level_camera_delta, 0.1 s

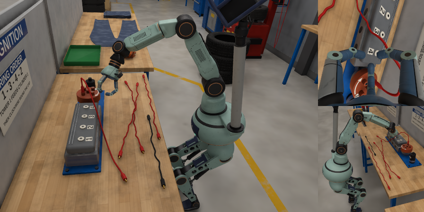R -255 641 1092, -34 76 -56, -92 -39 2, 30, tips 0 -23 133, 20 11 132, -20 12 133. Base. Camera 834, 3 54 84, 100 -6 0

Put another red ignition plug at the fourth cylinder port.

R527505453491511476499t500500500i501501500m499499500 B500500500
